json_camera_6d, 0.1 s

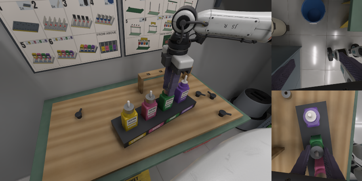R 136 -4 521, 0 75 67, 24 65 -72, 36. L -400 387 182, 0 75 67, 85 -35 40, 128. Base. Head -32 42. Camera 507, 0 -75 -67
{"right": {"position": [0.136, -0.004, 0.521], "rotation": [0.970, -0.164, 0.179, 0.243, 0.646, -0.724], "gripper": 0.036}, "left": {"position": [-0.400, 0.387, 0.182], "rotation": [-0.530, -0.565, 0.632, 0.848, -0.354, 0.395], "gripper": 0.128}, "base": [0.000, 0.000, 0.000], "head": [-0.559, 0.729]}

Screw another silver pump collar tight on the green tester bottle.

{"right": {"position": [0.136, -0.004, 0.521], "rotation": [0.993, -0.078, 0.083, 0.114, 0.662, -0.741], "gripper": 0.021}, "left": {"position": [-0.400, 0.386, 0.182], "rotation": [-0.530, -0.565, 0.632, 0.848, -0.354, 0.395], "gripper": 0.128}, "base": [0.000, 0.000, 0.000], "head": [-0.558, 0.729]}
